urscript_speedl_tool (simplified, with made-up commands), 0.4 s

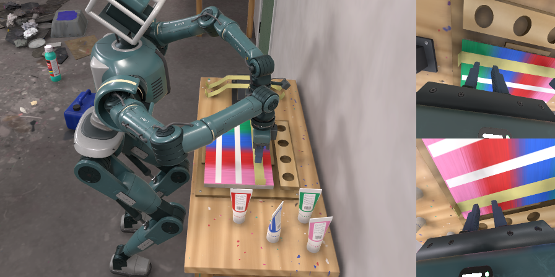R 163 877 967, 0 100 0, 7 0 100, 26. L 175 878 1147, 1 100 0, -6 0 -100, 26. Base. Camera 957, 1 64 77, 100 -1 0

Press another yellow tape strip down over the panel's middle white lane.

right: speedl(in_tool([0.087, 0.179, -0.023, -0.05, 0.08, 0.66]), a=5)
right: rq_move(194)
left: speedl(in_tool([0.047, -0.111, -0.027, -0.01, 0.00, 0.66]), a=5)
left: rq_move(194)
set_base([0.000, 0.000, 0.000])
